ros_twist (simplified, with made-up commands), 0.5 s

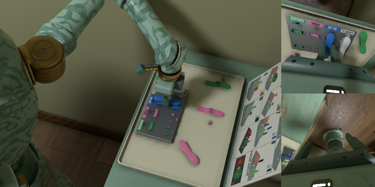R 449 17 277, 0 0 -100, 0 -100 0, 110. L 216 561 47, 0 0 -100, -68 73 0, 17. Base. Camera 881 111 1096, -54 29 -79, 48 88 0

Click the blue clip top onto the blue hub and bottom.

right_twist: {linear: {x: 0.000, y: 0.000, z: 0.000}, angular: {x: 0.00, y: 0.00, z: 0.00}}
right_gripper: {position: 0.110}
left_twist: {linear: {x: -0.001, y: 0.000, z: 0.000}, angular: {x: 0.00, y: 0.00, z: 0.00}}
left_gripper: {position: 0.032}
cmd_vel: {linear: {x: 0.000, y: 0.000}, angular: {z: 0.000}}
